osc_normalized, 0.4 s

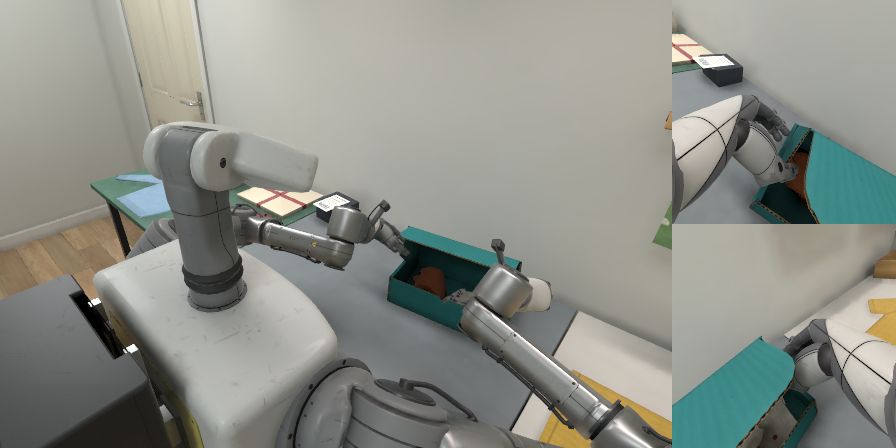R 671 -175 146, 54 51 -67, 63 -77 -8, 2, tips 18 47 133, 25 67 135, 7 63 135, -11 60 131. L 644 110 148, 53 -57 -63, -65 -75 13, 47, tips 13 -18 134, 25 -81 136, 7 -80 135, -11 -72 132. Base. Camera -110 -346 724, 63 59 -51, 69 -73 1

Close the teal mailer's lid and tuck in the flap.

[-0.001, 0.002, 0.001, 0.000, 0.000, 0.000, 1.00, 0.001, -0.008, 0.003, 0.005, 0.011, 0.006, 0.000, 0.000, 0.000, 0.000, 0.000, 0.000, -0.091, 0.170, 0.093, 0.507, 0.224, -0.287, 0.00, 0.003, -0.005, 0.000, 0.000, 0.008, -0.002, 0.000, 0.000, 0.000, 0.000, -0.006, 0.000, 0.000, 0.000, 0.000]
